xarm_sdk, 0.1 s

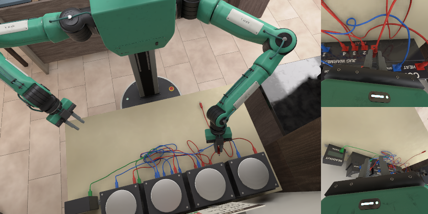R 424 -351 257, 34 36 -87, -72 70 1, 26. L 653 244 113, 51 3 -86, 17 98 14, 12. Base. Camera 801 -32 1098, -40 5 -91, 23 97 -4
right.set_servo_cartesian([424.2, -350.9, 256.7, 179.5, 30.0, -134.5])
right.set_gripper_position(199)
left.set_servo_cartesian([652.7, 244.0, 113.2, 171.0, 29.5, 165.6])
left.set_gripper_position(91)
base.move(0.0, 0.0, 0.0)

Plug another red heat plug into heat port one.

right.set_servo_cartesian([424.3, -350.9, 256.5, 179.5, 30.0, -134.4])
left.set_servo_cartesian([666.4, 242.8, 85.9, 170.3, 29.9, 172.8])
left.set_gripper_position(0)
